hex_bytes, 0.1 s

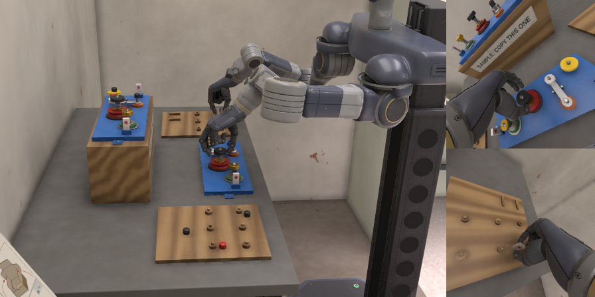R -3 663 1855, 0 100 0, -87 0 49, 10, tips 15 30 124, 15 64 125, 7 44 74, -10 40 66, -22 39 60. L 3 635 1451, 0 100 0, 100 0 7, 43, tips 16 -22 125, 24 -80 125, 6 -80 126, -10 -41 66, -21 -39 59. Base. Camera 693, 1 40 92, 100 -2 0

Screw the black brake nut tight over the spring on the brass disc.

800800800800800800E66800800800800800800800800800800800800800800800800800800800800800A1A800800800800816800800816800800800800800800800800800800
